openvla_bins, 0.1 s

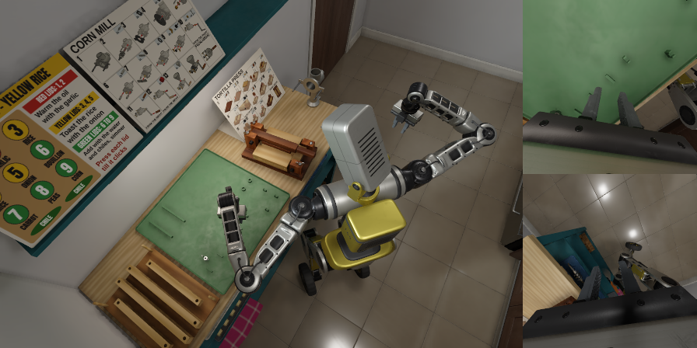R 605 -204 1275, 9 49 87, 66 63 -42, 34. L -108 200 1253, 9 49 87, 99 3 -12, 30. Base. Camera 1279, -9 -49 -87

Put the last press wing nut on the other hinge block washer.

128 128 128 128 128 128 78 120 136 127 127 121 115 70 128 128 128
